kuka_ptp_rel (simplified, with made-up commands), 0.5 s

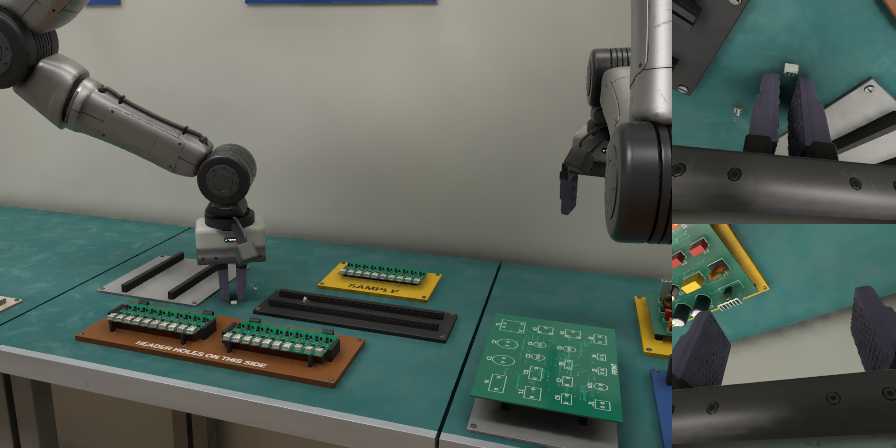R joints -31 4 -3 138 -1 -99 20, 215 -239 953, 13 -4 -99, 26 97 0, 94. L joints -14 54 -64 119 5 -64 101, 98 265 816, 5 2 -100, -47 88 0, 11. Torso joints 540. Base. Camera -724 -172 1186, 91 31 -28, 32 -95 0

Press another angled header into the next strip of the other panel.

L: PTP_REL {A1 -0.05, A2 0.62, A3 0.03, A4 1.29, A5 0.10, A6 -0.69, A7 -0.28}
L: GRIP(19.6)
